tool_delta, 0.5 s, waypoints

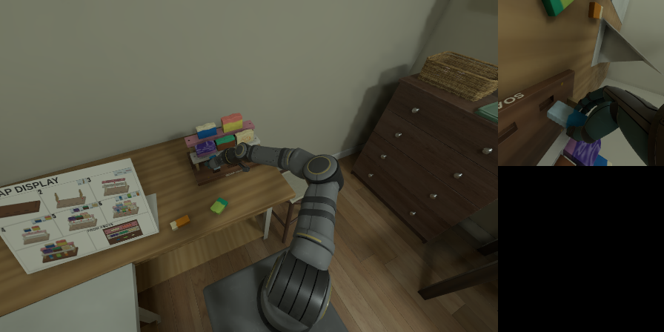R -154 666 630, -28 60 75, -89 13 -44, 27, tips 12 19 104, 20 59 105, 6 59 105. Base. Camera 735, 0 74 67, 100 0 0

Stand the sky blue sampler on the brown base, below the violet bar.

R509504508501498503485t501513497i499495499m500492497 B500500500
